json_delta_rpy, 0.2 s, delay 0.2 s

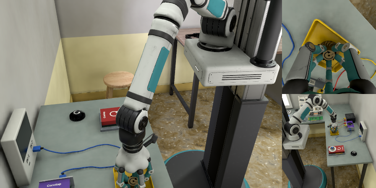R 433 452 32, 0 0 -100, 20 98 0, 32, tips 0 -25 145, 24 -7 146, 14 19 145, -14 19 146, -24 -7 146. Base. Camera 448 994 686, -6 -85 -52, -100 7 0

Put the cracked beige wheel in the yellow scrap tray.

{"arm": {"position": {"x": -0.1, "y": -0.4, "z": 17.9}, "grip": 0.38, "thumb": {"thumb_x": 0.0, "thumb_y": -7.2, "thumb_z": 0.2}, "index": {"index_x": 6.3, "index_y": -1.8, "index_z": 0.0}, "middle": {"middle_x": 4.7, "middle_y": 6.8, "middle_z": 0.4}, "ring": {"ring_x": -4.1, "ring_y": 5.5, "ring_z": 0.0}, "little": {"little_x": -6.3, "little_y": -2.5, "little_z": 0.0}}}
